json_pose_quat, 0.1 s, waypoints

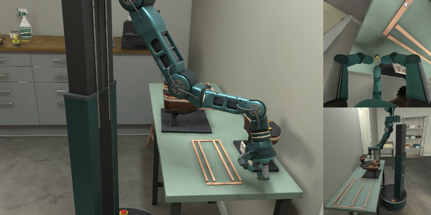R 564 -48 45, 3 30 -95, -44 86 26, 21, tips 0 -19 137, 16 9 137, -16 9 137. Base. Camera 513 -1015 657, -28 88 -39, 95 32 3
{"arm": {"position": [0.564, -0.048, 0.045], "rotation": [0.051, -0.222, 0.963, 0.146], "gripper": 0.021, "thumb": [0.000, -0.019, 0.137], "index": [0.016, 0.009, 0.137], "middle": [-0.016, 0.009, 0.137]}, "base": [0.000, 0.000, 0.000]}

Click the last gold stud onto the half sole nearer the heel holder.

{"arm": {"position": [0.578, -0.031, 0.035], "rotation": [0.048, -0.197, 0.969, 0.143], "index": [0.017, 0.010, 0.138], "middle": [-0.017, 0.009, 0.137]}}
